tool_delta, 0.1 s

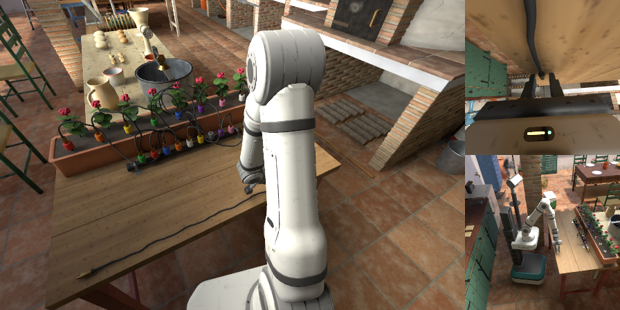R 205 628 493, 68 64 35, -46 0 89, 27. Base. Camera 1446, 0 71 70, 100 0 0

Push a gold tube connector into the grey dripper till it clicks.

R504500503500500500473 B500500500
